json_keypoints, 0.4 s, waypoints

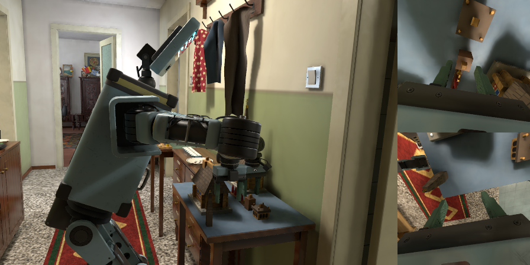R 363 -229 120, 0 0 -100, 100 1 0, 72. L 530 -79 74, 0 0 -100, -100 -9 0, 48. Base. Camera -41 -1168 517, 29 94 -16, 96 -29 3
{"right": {"points": [362.4, -228.8, 239.7, 316.8, -229.0, 119.6, 409.0, -228.2, 119.9]}, "left": {"points": [529.9, -79.4, 194.3, 496.0, -82.2, 74.2, 563.8, -76.2, 74.3]}, "base": [0.0, 0.0, 0.000]}

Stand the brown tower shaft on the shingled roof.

{"right": {"points": [362.6, -228.7, 239.8, 316.9, -228.9, 119.7, 409.1, -228.2, 119.9]}, "left": {"points": [529.2, -79.7, 153.5, 495.3, -82.6, 33.5, 563.1, -76.5, 33.5]}}
